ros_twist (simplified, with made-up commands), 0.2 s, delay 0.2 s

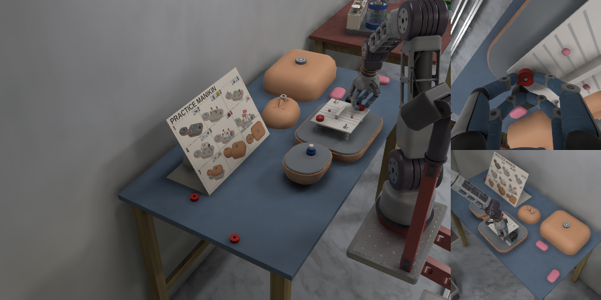R 617 -390 121, 15 -14 -98, 66 75 -1, 22, tips 18 -19 146, 18 19 146, -18 6 141, -18 -5 141. Base. Camera 129 1196 1108, 47 -65 -60, -83 -55 -5

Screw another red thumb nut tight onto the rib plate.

twist: {linear: {x: -0.026, y: -0.006, z: 0.004}, angular: {x: 0.05, y: -0.03, z: -1.71}}
gripper: {position: 0.008}
thumb: {thumb_x: 0.000, thumb_y: 0.000, thumb_z: 0.000}
index: {index_x: 0.000, index_y: 0.000, index_z: 0.000}
middle: {middle_x: 0.000, middle_y: 0.000, middle_z: 0.000}
ring: {ring_x: 0.000, ring_y: 0.000, ring_z: 0.000}
cmd_vel: {linear: {x: 0.000, y: 0.000}, angular: {z: 0.00}}
